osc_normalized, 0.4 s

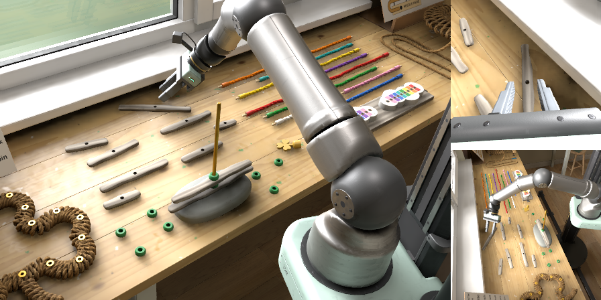R 251 -669 822, 67 -13 -74, -20 -98 -1, 37. Base. Camera 449 481 1617, -24 -72 -65, -96 26 7

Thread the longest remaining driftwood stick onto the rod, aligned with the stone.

[0.021, -0.012, -0.038, 0.000, 0.000, 0.000, 0.33, 0.000, 0.000, 0.000]
